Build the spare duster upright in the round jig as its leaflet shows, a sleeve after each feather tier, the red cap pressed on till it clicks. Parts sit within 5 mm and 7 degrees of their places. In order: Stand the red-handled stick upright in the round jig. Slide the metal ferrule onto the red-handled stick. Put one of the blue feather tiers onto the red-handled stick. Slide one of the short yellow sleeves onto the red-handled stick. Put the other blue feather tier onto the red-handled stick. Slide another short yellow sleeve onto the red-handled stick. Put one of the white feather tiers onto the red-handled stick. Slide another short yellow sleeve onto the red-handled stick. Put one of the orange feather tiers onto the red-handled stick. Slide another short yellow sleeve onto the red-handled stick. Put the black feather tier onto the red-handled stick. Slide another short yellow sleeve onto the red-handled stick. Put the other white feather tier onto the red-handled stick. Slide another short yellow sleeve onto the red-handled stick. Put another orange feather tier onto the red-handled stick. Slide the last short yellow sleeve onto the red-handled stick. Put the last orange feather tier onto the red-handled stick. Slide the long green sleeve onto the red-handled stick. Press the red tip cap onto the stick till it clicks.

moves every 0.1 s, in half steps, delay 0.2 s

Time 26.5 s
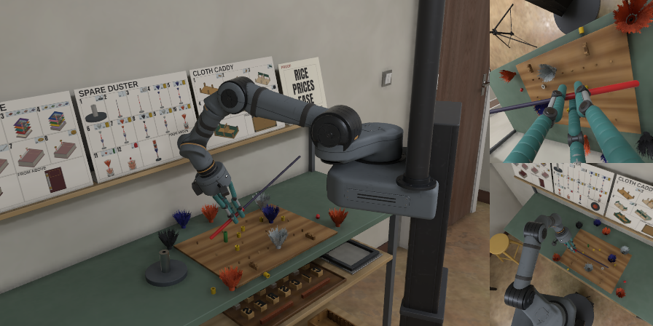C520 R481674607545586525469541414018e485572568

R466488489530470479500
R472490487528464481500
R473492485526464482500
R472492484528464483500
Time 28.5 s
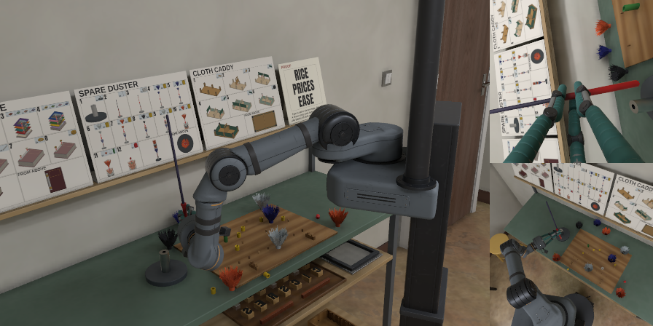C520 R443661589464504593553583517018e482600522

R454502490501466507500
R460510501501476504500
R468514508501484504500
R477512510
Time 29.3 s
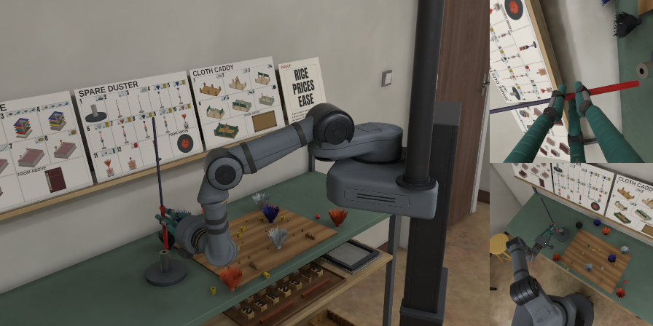C520 R428662587436500577538587532019e480604531

hold
R498502504
R495504509
R490506520
R487510526e501512524
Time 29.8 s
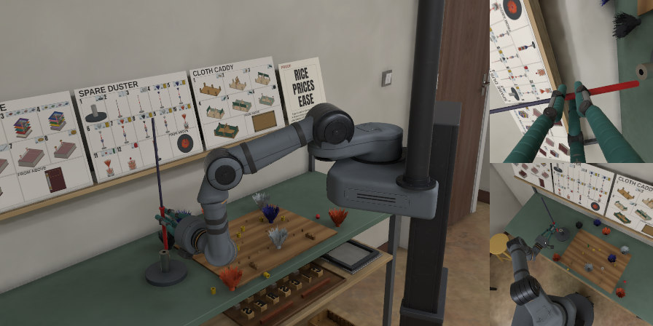C520 R428663588436500577538587532019e480605532

R487516526e504516525
R491518517e509518518
R493514511e504516512
R498510504e504508505
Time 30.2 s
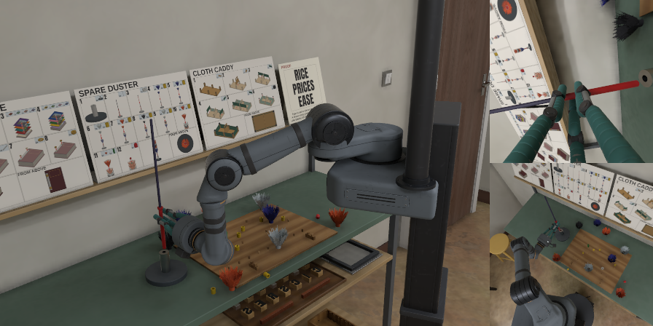C520 R425665593436500577538587532019e481608536

Re498502501
R500502500
hold
hold
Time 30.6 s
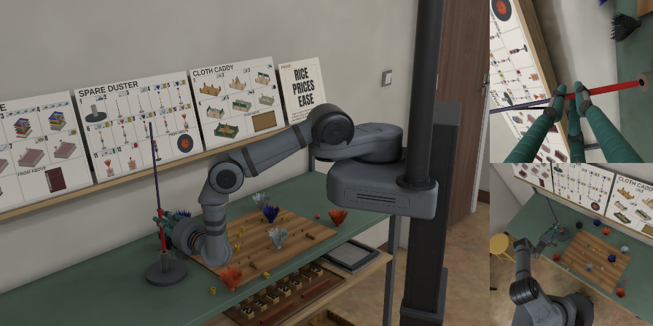C520 R424667594436500577538587532019e481610537

hold
R500502500
R498504501
R498506501
R500506500
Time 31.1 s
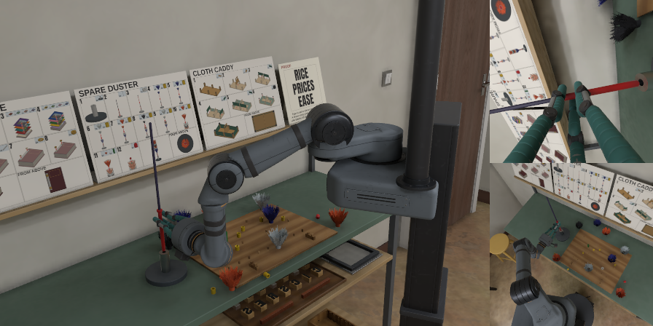C520 R424668594436500577538587532019e481610537

R502506499
R502506499
R500506500
R498506501
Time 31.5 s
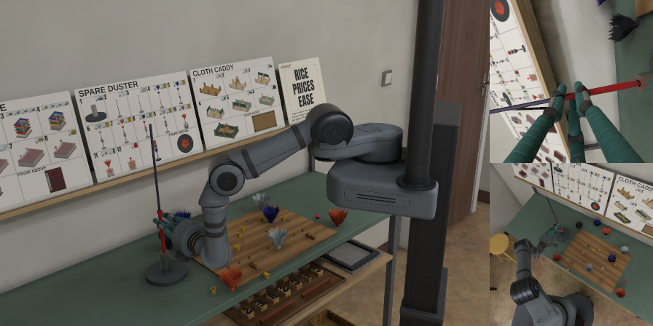C520 R424669594436500577538587532019e482612537

R500508500
R500510500
R500512500
R500510500
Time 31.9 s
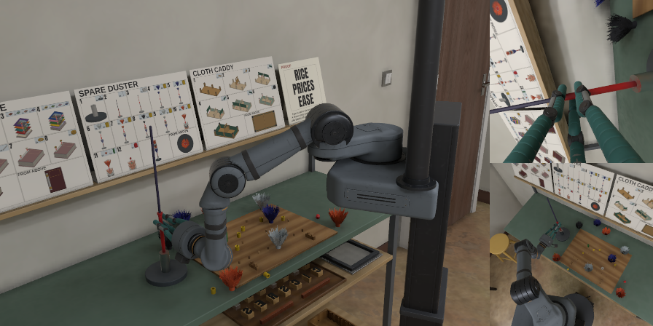C520 R424671594436500577538587532019e483613537

R500510500
R500510500
R500512500
R500510500
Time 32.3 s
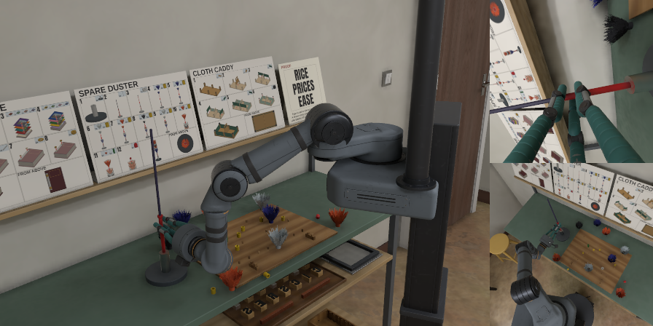C520 R424673594436500577538587532019e484616538

R500510500
R500512500
R500512500
R500510500
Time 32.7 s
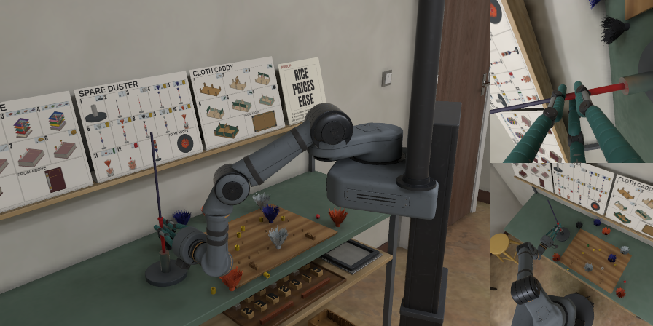C520 R424676594436500577538587532019e485619538

R501510502
R500510500
R500512500
R500512500
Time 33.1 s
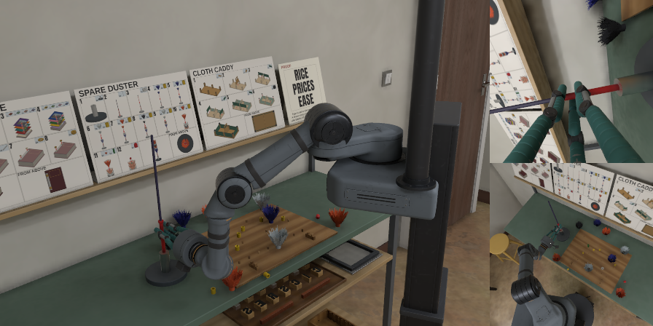C520 R424678594436500577538587532019e486621538

R500510500
R500510500
R500510500
R500510500
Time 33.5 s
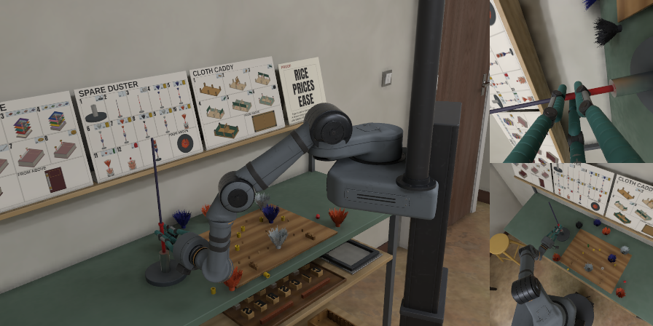C520 R424680594436500577538587532019e488624538

R500512500
R500512500
R500512500
R501510502
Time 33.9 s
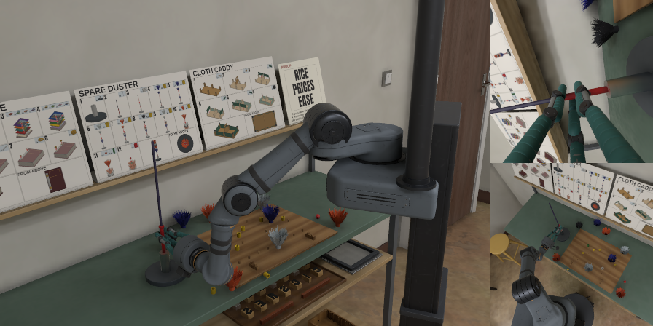C520 R424683594436500577538587532019e490627538

R501510502
R500510500
R500510500
R500508500
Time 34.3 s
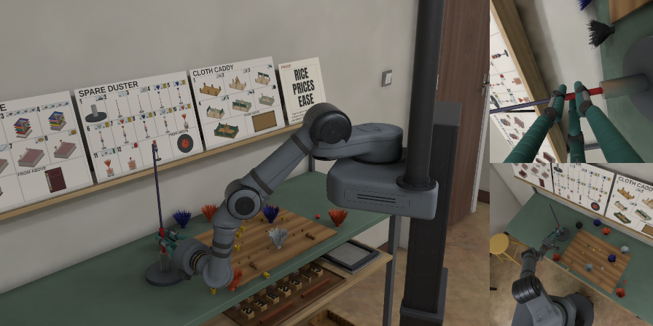C520 R424685594436500577538587532019e492630539

R501506502
R501506502
R501508502
R500508500
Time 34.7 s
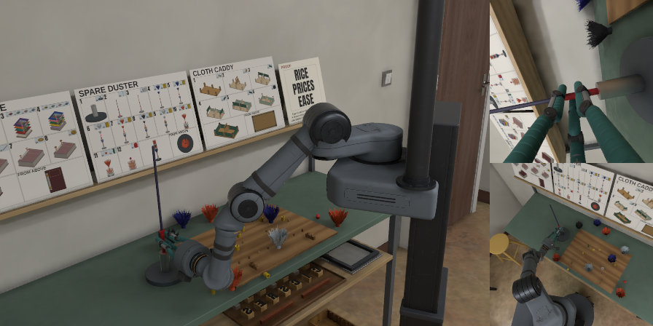C520 R424686594436500577538587532019e494632539

R500508500
R501512502
R501514502
R498502501
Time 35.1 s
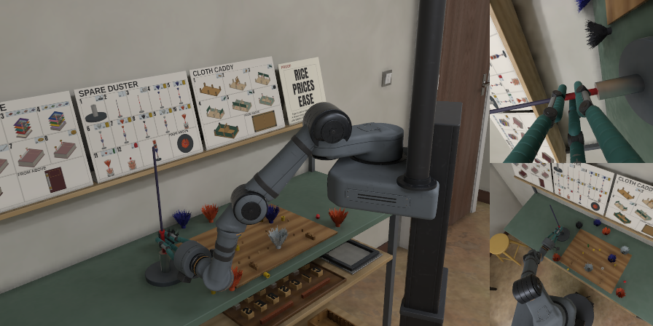C520 R424686594436499577538587532018e495634540

hold
hold
hold
hold
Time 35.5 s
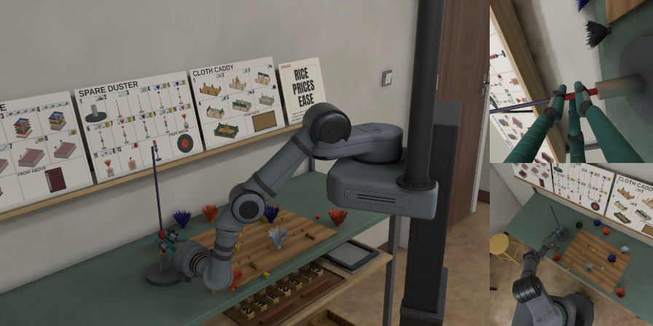C520 R424686594436500577538587532018e494633539

hold
R500502500502500499524
hold
hold
hold
